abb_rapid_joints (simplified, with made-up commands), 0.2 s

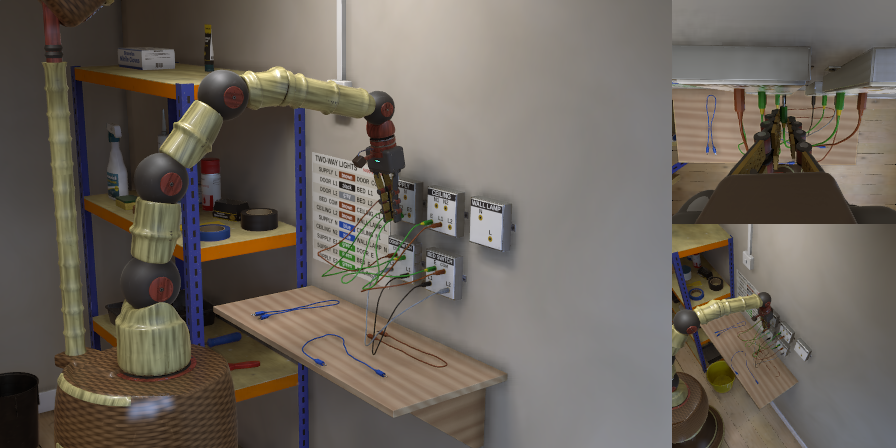R joints 23 9 22 72 1 65 -6, 640 -248 334, 19 -6 -98, -30 -95 0, 10. Torso joints 198. Base. Camera -1266 -1382 854, 80 55 -24, 57 -82 0
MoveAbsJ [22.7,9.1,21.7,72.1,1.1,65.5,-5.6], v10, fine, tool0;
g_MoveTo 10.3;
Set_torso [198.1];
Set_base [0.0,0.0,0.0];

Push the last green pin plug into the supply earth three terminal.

MoveAbsJ [22.5,10.3,21.1,71.1,0.6,67.4,-4.7], v30, fine, tool0;
g_MoveTo 0.0;
